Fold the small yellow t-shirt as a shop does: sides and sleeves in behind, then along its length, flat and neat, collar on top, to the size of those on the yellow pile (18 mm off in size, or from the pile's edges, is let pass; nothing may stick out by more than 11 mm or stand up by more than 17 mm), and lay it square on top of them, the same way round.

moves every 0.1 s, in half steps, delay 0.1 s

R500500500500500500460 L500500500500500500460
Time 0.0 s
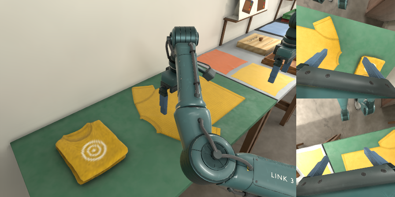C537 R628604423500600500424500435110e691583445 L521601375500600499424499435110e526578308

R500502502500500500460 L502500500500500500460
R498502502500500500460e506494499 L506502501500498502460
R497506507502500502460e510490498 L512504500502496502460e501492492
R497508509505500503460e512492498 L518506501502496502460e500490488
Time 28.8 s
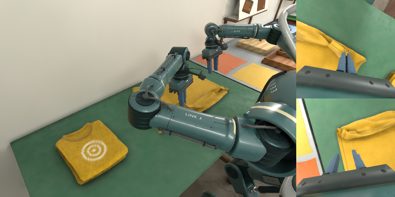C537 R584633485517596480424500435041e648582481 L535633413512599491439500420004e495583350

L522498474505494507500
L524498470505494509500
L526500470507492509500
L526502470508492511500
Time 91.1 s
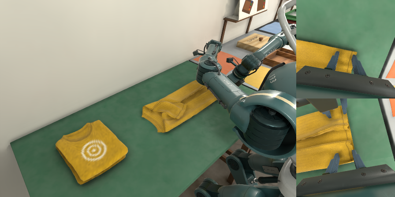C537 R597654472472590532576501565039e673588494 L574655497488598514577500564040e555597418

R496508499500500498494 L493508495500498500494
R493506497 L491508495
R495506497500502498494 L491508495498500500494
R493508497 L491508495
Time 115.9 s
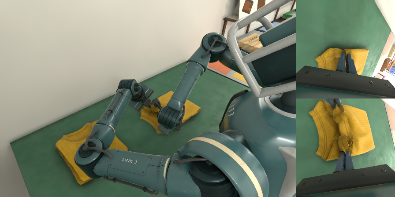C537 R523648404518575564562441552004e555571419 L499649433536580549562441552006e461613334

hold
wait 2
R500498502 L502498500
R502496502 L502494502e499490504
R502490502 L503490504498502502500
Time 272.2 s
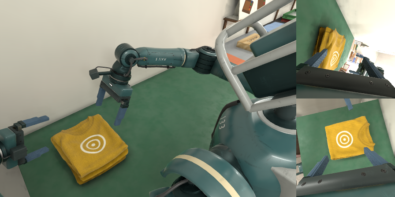C537 R462613380463590478436493576110e550583418 L414622363554534577520406528110e447611280

L503508504
L503508504
L503508504
L503508504
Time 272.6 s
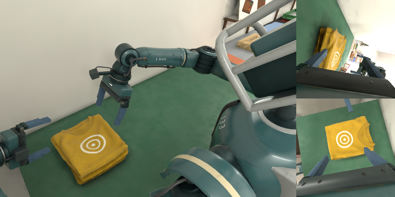C537 R462613380463590478436493576110e550583418 L415624364554534577520406528110e448612281

L503506504
L503506504
L503504504
L501504504
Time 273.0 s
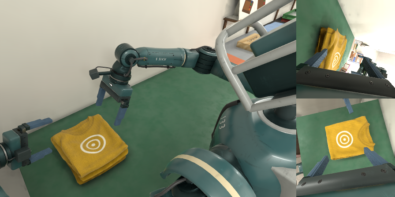C537 R462613380463590478436493576110e550583418 L415625365554534577520406528110e448613281

L500504502
hold
L502502500
Le500508502
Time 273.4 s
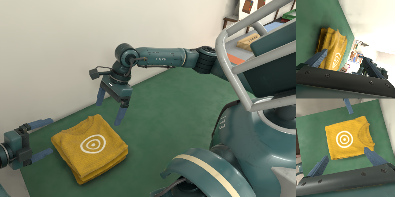C537 R462613380463590478436493576110e550583418 L416626365554534577520406528110e448613281

hold
hold
hold
L500500500
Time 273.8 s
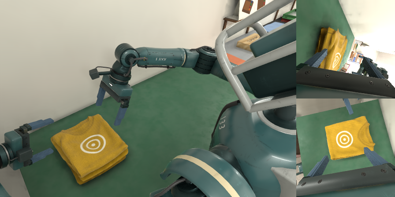C537 R462613380463590478436493576110e550583418 L416626365554534577520406528110e448614281

L500502502
L503504504
L503506504
L503506504
L505506505
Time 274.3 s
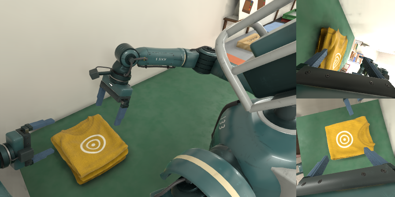C537 R462613380463590478436493576110e550583418 L416627366554534577520406528110e448615281

L507508507
L507508507
L507506509
L507506509e503512504
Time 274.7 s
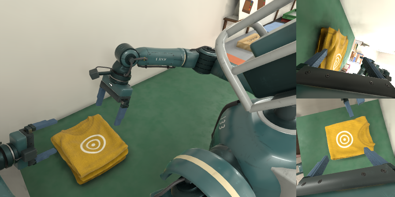C537 R462613380463590478436493576110e550583418 L418629367554534577520406528110e449616281

L507506507e503514506
L507506507e503512504
L505504505e502508502
L505504503
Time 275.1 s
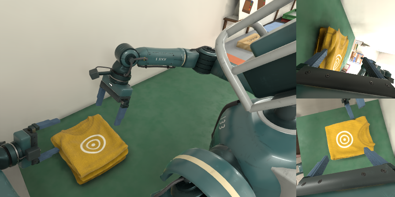C537 R462613380464590478436493576110e550583418 L419630369554534577520406528110e449618282

L504502501
L502502502
hold
hold
hold
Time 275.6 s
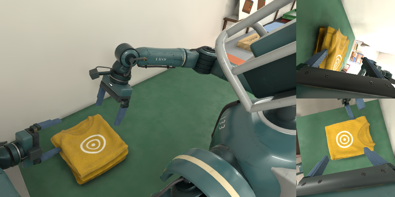C537 R462613380463590478436493576110e550583418 L420630369554534577520406528110e449619282

hold
L500502500
hold
L500504500
hold
L500504500
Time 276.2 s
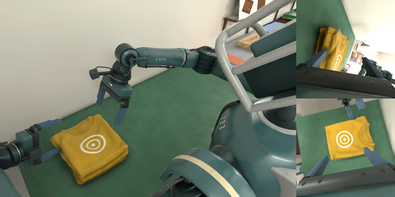C537 R462613380463590478436493576110e550583418 L420631369554534577520406528110e450619282

hold
L500502500
L500502500
L500504500
hold
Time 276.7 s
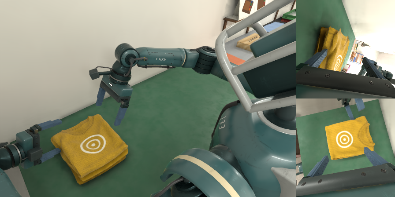C537 R462613380463590478436493576110e550583418 L420631369554534577520406528110e450619282

L502504502
hold
L502504502
L505502503
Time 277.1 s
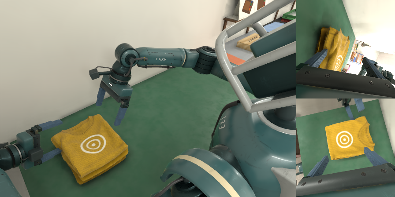C537 R462613380463590478436493576110e550583417 L420632369554534577520406528110e450619281

L505502505
L505502505
L505502505
L507502505
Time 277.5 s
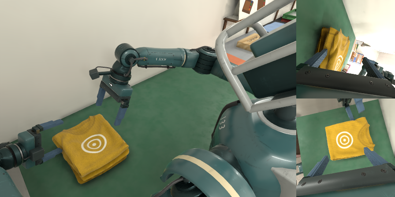C537 R462613380463590478436493576110e550583418 L421632370554535577520406528110e450620281

L507502505
L505502505
L505500503
L505500503
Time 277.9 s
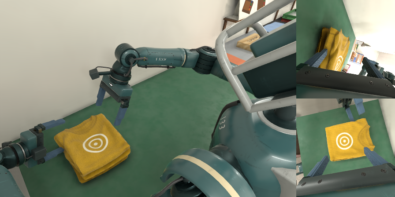C537 R462613380463590478436493576110e550583418 L422632371554535577520406528110e450620281

L502502502
hold
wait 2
R502502502498500500500
R505506505496500503500
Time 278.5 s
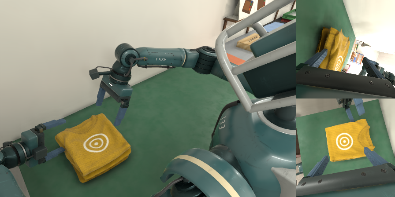C537 R462613380463590478436493576110e550583418 L422632371554535577520406528110e450620281

R507508509496500503500
R510512513497500505500
R512514512495500505500
R515518516493500505500
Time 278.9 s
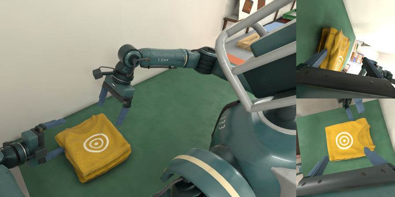C537 R464615382461589475436493577110e553586422 L422632371554534577520406528110e450620281

R515518518491500507500
R516522522489500508500
R518524524489500508500
R518526524489500508500
